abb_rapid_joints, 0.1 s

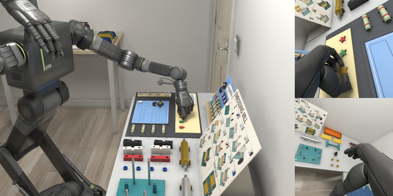R joints 115 58 -54 82 -101 114 -161, 426 -408 548, -1 0 -100, 100 0 -1, 96, tips 15 -12 123, 21 106 124, 4 106 125, -13 107 122, -28 104 102. L joints 43 39 -36 61 79 -62 -51, 561 313 -2, 0 0 -100, -65 76 0, 10, tips 18 -30 106, 18 -66 108, 6 -44 66, -9 -40 59, -21 -40 54. Torso joints 348. Base. Camera 1080 -1048 818, -42 80 -44, 89 45 -2
T_ROB_R: MoveAbsJ [114.7,58.3,-53.6,81.7,-101.0,114.1,-161.2], vmax, fine, tool0;
T_ROB_R: g_MoveTo 96.0;
T_ROB_R: Set_thumb [15.0,-12.0,123.1];
T_ROB_R: Set_index [21.1,105.6,124.2];
T_ROB_R: Set_middle [4.0,106.3,125.3];
T_ROB_R: Set_ring [-12.5,106.7,121.6];
T_ROB_R: Set_little [-28.1,104.4,102.2];
T_ROB_L: MoveAbsJ [42.9,38.8,-36.2,61.4,78.6,-62.1,-51.2], vmax, fine, tool0;
T_ROB_L: g_MoveTo 9.8;
T_ROB_L: Set_thumb [17.6,-30.0,106.4];
T_ROB_L: Set_index [17.8,-65.7,107.9];
T_ROB_L: Set_middle [6.3,-44.0,66.5];
T_ROB_L: Set_ring [-9.3,-39.9,59.3];
T_ROB_L: Set_little [-21.1,-40.1,53.7];
Set_torso [347.9];
Set_base [0.0,0.0,0.0];

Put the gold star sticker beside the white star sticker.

T_ROB_R: MoveAbsJ [114.7,58.4,-53.6,81.7,-101.0,114.2,-161.2], vmax, fine, tool0;
T_ROB_L: MoveAbsJ [42.9,39.1,-36.2,62.1,78.6,-62.4,-50.6], vmax, fine, tool0;
T_ROB_L: g_MoveTo 0.0;
T_ROB_L: Set_thumb [18.5,-40.5,101.8];
T_ROB_L: Set_index [19.5,-55.3,103.2];
T_ROB_L: Set_middle [6.3,-44.0,63.8];
T_ROB_L: Set_ring [-9.9,-40.4,57.2];
T_ROB_L: Set_little [-21.0,-40.8,52.6];
Set_base [-0.1,0.0,0.0];
